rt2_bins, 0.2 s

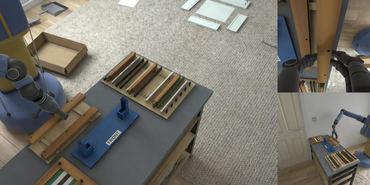R 880 24 88, -7 31 -95, -96 -29 -3, 34, tips 0 -28 176, 15 28 178, -15 28 178. Base. Camera 1765 -134 1189, -53 37 -76, 60 80 -2

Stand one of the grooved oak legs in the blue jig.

0 132 137 152 116 108 145 224 128 128 128 128 128 128 128 128 128 128 128 128
